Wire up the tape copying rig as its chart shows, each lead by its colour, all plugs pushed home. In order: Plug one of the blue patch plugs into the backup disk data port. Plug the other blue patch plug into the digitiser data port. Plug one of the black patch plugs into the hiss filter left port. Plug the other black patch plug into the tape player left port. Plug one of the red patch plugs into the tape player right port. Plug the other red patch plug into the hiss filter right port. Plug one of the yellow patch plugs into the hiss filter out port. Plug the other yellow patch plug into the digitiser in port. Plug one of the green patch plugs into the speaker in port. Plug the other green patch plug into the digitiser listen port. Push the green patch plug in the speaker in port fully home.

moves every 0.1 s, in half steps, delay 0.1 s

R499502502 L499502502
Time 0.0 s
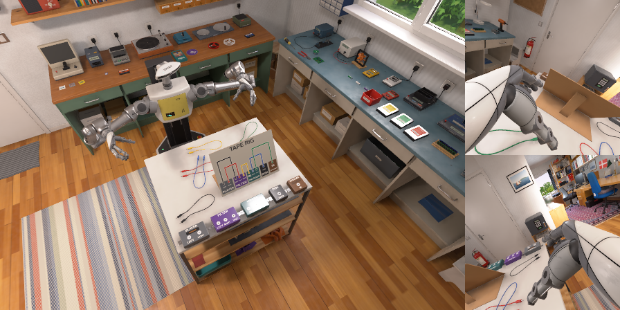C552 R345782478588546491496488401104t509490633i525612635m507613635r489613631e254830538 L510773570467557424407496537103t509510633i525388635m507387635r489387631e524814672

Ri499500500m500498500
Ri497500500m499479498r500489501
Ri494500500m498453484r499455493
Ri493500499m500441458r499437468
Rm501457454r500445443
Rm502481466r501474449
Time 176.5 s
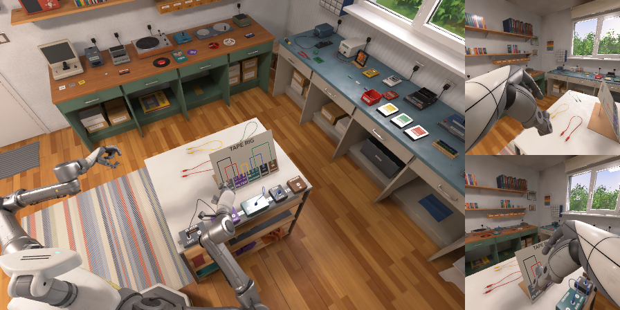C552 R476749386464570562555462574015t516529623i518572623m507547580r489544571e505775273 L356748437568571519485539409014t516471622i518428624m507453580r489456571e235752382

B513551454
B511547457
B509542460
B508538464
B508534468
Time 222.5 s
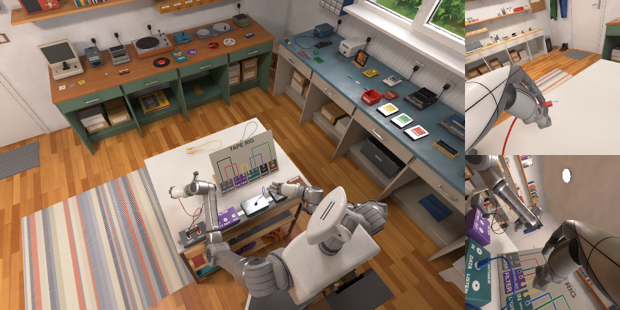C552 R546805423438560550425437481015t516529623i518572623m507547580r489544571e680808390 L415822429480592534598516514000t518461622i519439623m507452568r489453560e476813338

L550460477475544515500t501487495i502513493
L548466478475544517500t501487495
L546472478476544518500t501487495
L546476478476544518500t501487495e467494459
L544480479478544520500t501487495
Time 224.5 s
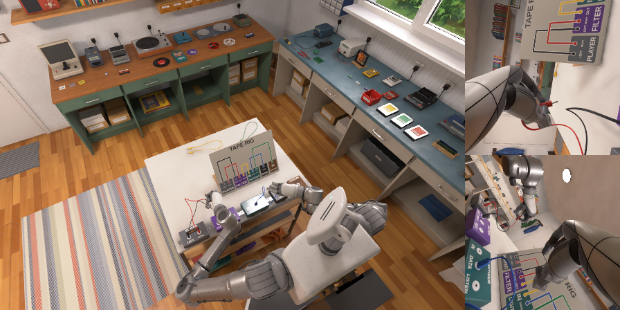C552 R546805423438560550425437481015t516529623i518572623m507547580r489544571e680808390 L461808406431566530481523405000t518460622i519439623m507452568r489453560e447801294

L554506468493538537500t501487495e478472468
L558510467494536534500t501487495
L569528462497530528500t501487495
L573548461499520519500t501487495
L555570472t501487495
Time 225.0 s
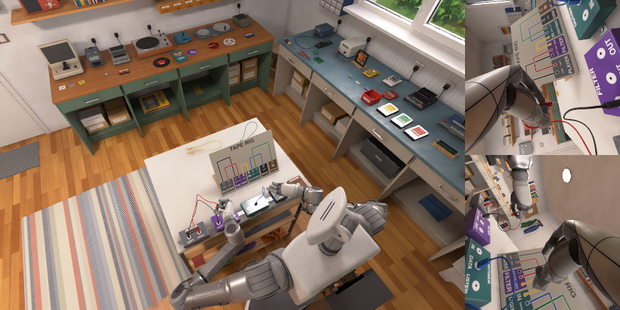C552 R546805423438560550424437481015t516529623i518572623m507547580r489544571e680808390 L477811398426547549449508415000t518460622i519439623m507452568r489453560e448801286

L530582486499504502500t501487495e532530473
L511574495t501487495e522518480
L501556498t500488496i502511495e513510486
L500534498t500490496i502510495e508508492
L501520498t500494498i501506497m500499499e505504495
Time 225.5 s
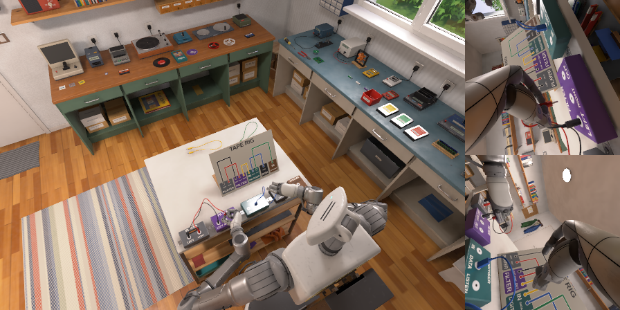C552 R546805423438560550424437481015t516529623i518572623m507547580r489544571e680808390 L482829396426545550446506416000t518460622i519439623m507452568r489453560e454806281

L501508498t500495499i501506498e501502498
Lt500495499
Lt500494498
Lt500494498i501506497
Lt500494498
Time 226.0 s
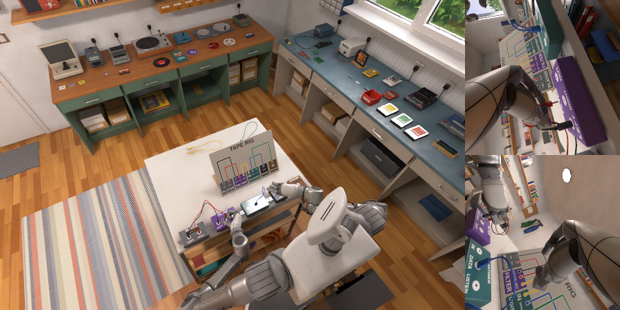C552 R546805423438560550425437481015t516529623i518572623m507547580r489544571e680808390 L482830396427545551446506416000t518461622i519439624m507451567r489453560e454807280

Lt500494498
Lt500494498
Lt500494498
L501500498t500494498
L501508498496500501500t500494498
L503516497492500502500t500494498
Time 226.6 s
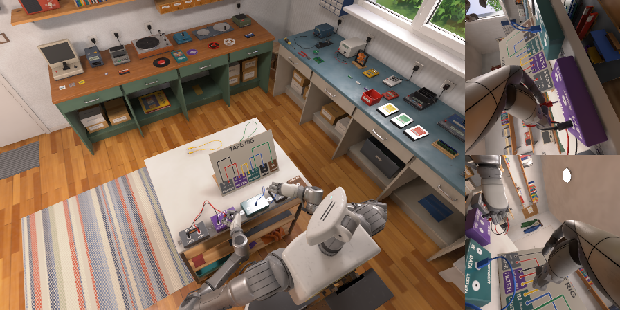C552 R546805423438560550424437481015t516529623i518572623m507547580r489544571e680808391 L482831395427546550446505416000t518461622i519439624m507451567r489453560e454807281

L501512498t500494498
L501506498t500494498
L501504498t500494498
L501506498t500494498
L500506498t500494498
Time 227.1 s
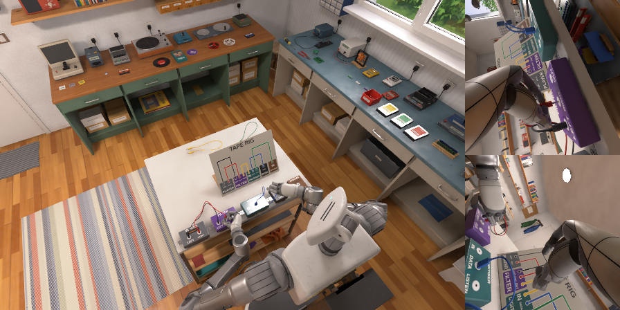C552 R546805423438560550424437481015t516529623i518572623m507547580r489544571e680808391 L483834395426546549446503416000t518461622i519439624m507451567r489453560e455807281

L500504500t500494498
L502504500t500494498
L501504498t500494498
Lt500493498
L500502498t500492497i502508496m500500501
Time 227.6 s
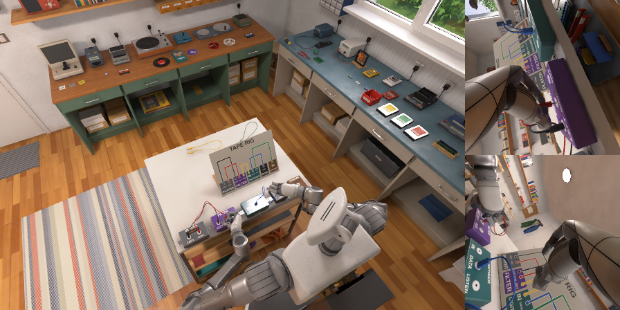C552 R546805423438560550425437481015t516529623i518572623m507547580r489544571e680808390 L483835395426546549446503416000t518461622i519439624m507451567r489453560e455808281

Lt500490496i502509495
Lt500489496i502511495
Lt501485494i503515492m500501500
Lt502478490i504521487
Lt502477489i502522486
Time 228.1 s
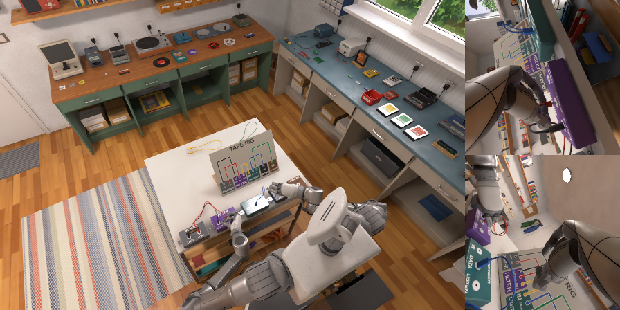C552 R546805423438560550425437481015t516529623i518572623m507547580r489544571e680808390 L483835395426547549446503416000t518460622i525440624m507451568r489453560e455808281

Lt502476489i498522485
Lt502476489
L501502498t502482492i503519488
L502504500t501487495i502514493m500499499r499500499
L502506500t501488495i502512493
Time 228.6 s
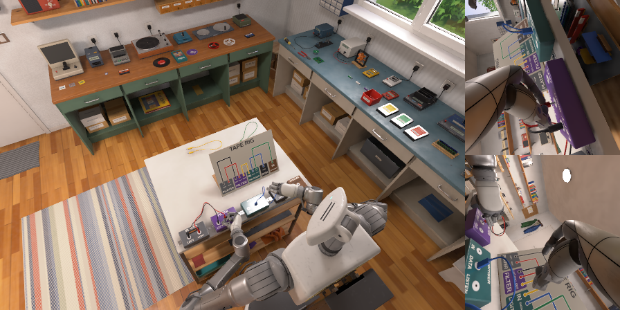C552 R546805423438560550425437481015t516529623i518572623m507547580r489544571e680808391 L483835395426546549446503416000t518460622i519439624m507452568r489453560e455808281

L500508500t502485494i503514492
L500510498t502483492i503517490
L500512498t502480491i503519489m500500501r500500501
L500514498t502478489i502521486
L500514498t503476488i504523484
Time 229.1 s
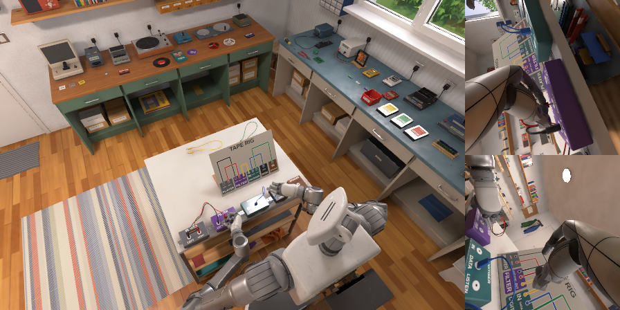C552 R546805423438560550425437481015t516529623i518572623m507547580r489544571e680808390 L483837395426546549446503416000t518460622i519440624m507451567r488453560e456808280

L500512500t503476488
L500514500t503476488
Lt503476488i505523485
Lt503475488
Lt503475488i505522486
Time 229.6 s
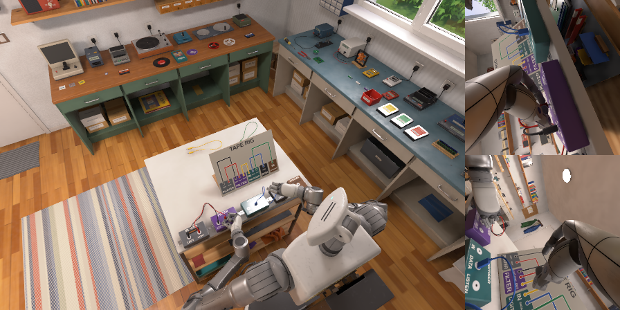C552 R546805423438560550425437481015t516529623i518572623m507547580r489544571e680808391 L483838395426546549446503416000t518461622i519440623m507451568r488453560e456809280

Lt503475488
Lt503475487
L500502500t503475487
L500498500t503475487e493494506
Lt503475487
Lt503475487
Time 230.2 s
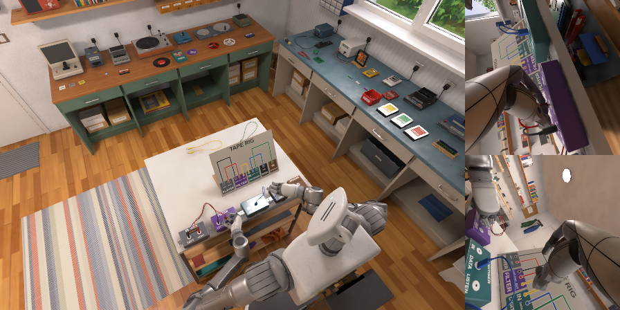C552 R546805423438560550424437481015t516529623i518572623m507547580r489544571e680808391 L483838395426547549446503416000t518461622i519441623m507451568r488453560e455808281

Lt503475487
Lt503475487
Lt502482492i503516491
Lt501495498i501505498
Lt500501500i499500500
Li499499500
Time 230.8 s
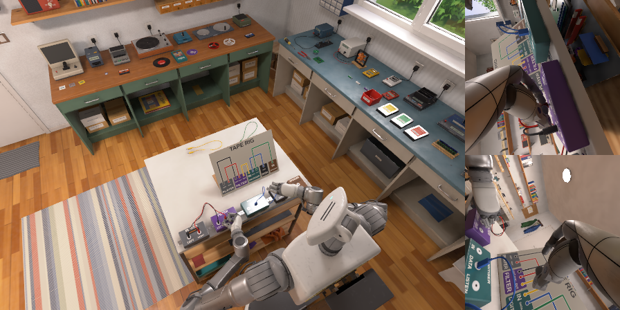C552 R546805423438560550425437481015t516529623i518572623m507547580r489544571e680808390 L483838395426547549446503416000t518461623i520440623m507451568r488453560e456808281

Lt500501500
Lt500501500i500498500
L498498499t499503500i499496500
Lt499507500i499491500m500501504r500502504
Lt499508500i499490500m500501506r500501505
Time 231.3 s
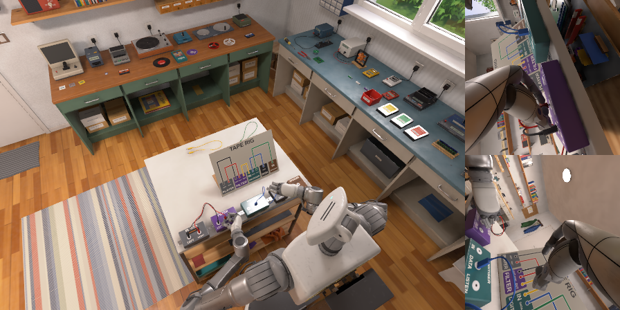C552 R546805423438560550424437481015t516529623i518572623m507547580r489544571e680808390 L482838395426546549446503416004t517464623i519437623m507451568r488453560e455808281

Lt499504500i499494500m500500506r501501506
Lm499500506r501501506
Lt500499500i500501501m499501506
Lr500502504
L500494500i500501500m500501503
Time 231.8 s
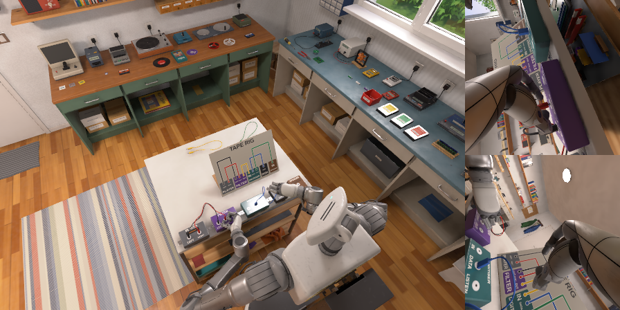C552 R546805423438560550425437481015t516529623i518572623m507547580r489544571e680808390 L482838395426547549446503416012t516469623i518429624m507452577r489456569e455808280

L500488500498500499500
L500482500r500500501
L500480500496502499500m500500501
L498480499496502499500
L500478498496502499500
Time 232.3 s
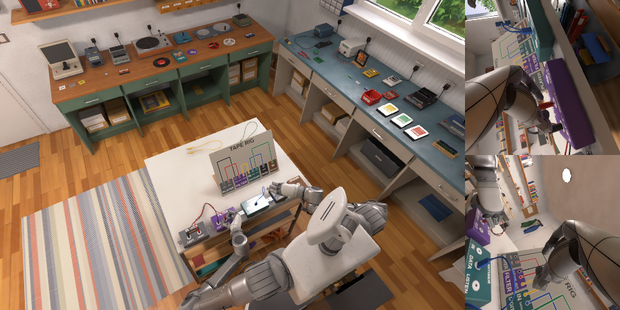C552 R546805423438560550425437481015t516529623i518572623m507547580r489544571e680808390 L482835396427548548445501416011t516469622i518430624m507453580r489457571e453806282

L500480500
L500486500498500499500
hold
hold
Lt500499500
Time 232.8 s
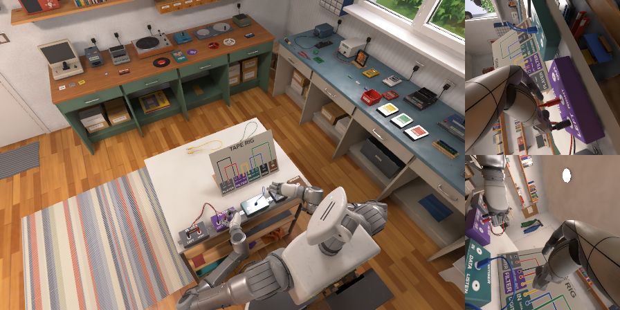C552 R546805423438560550425437481015t516529623i518572623m507547580r489544571e680808390 L482832396428550548445500417011t516469622i518430624m507454580r489457571e452804283

L503498497t501496500i501504500
L505498497t501495500i501505500
Lt501494500
Lt501494500i500505500
Lt501495500i500505500
Lt501494500i500505500
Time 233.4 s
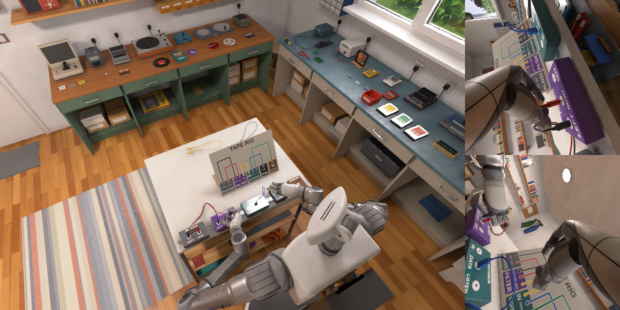C552 R546805423438560550424437481015t516529623i518572623m507547580r489544571e680808390 L482832396428550548445500417001t518462623i519436624m507453580r489457571e452805283

Lt501495500i501505500
Lt500498500i500505500
Lt500500499i501506500
Lt501495498i501504498
Lt502489496i502508495m500500498r500499497
